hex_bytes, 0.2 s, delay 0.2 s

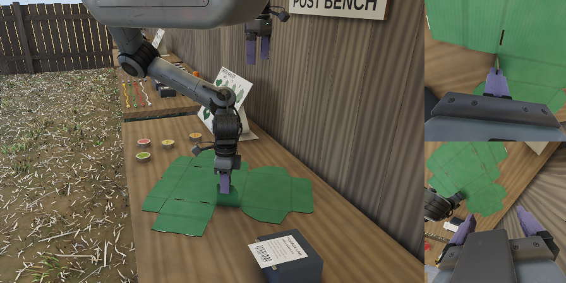R 149 186 1105, 0 100 0, 53 0 85, 94. L 32 545 876, 0 100 0, 22 0 97, 2. Base. Camera 611, -1 40 92, 100 2 0

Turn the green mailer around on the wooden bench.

80080080080080080000072B8208007F681063DFF5800800800
